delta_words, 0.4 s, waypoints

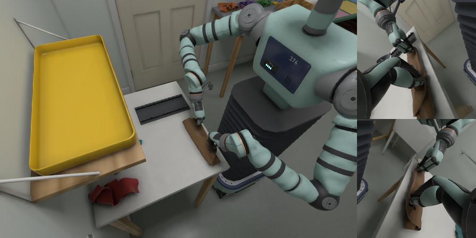R 111 671 480, 0 100 0, 16 0 -99, 0, tips 13 34 105, 16 44 106, 5 40 106. L 168 671 359, 0 100 0, 63 0 -78, 0, tips 13 -34 105, 18 -46 106, 4 -39 106. Base. Camera 709, 2 80 59, 100 -3 0

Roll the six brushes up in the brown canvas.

R right 2 down 1 away 1 tipnear 1 tipleft 3t502519492i500488495m499495497 L right 2 down 2 away 1 tipnear 2 tipleft 2t501483493i499510496m500507496
